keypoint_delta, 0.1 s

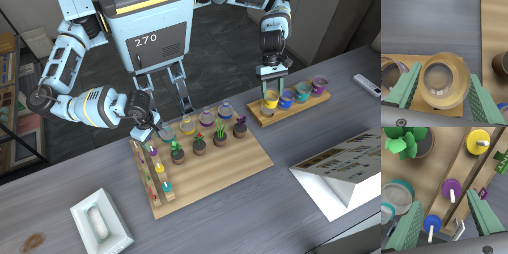R -193 711 449, 1 100 0, -46 0 -89, 56. L 284 695 646, 11 86 -49, -97 -1 -23, 57. Base. Camera 841, -6 81 58, 100 7 0

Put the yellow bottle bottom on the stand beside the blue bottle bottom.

R491505495492500486506500513 L501511500505500502496500500 B500500500
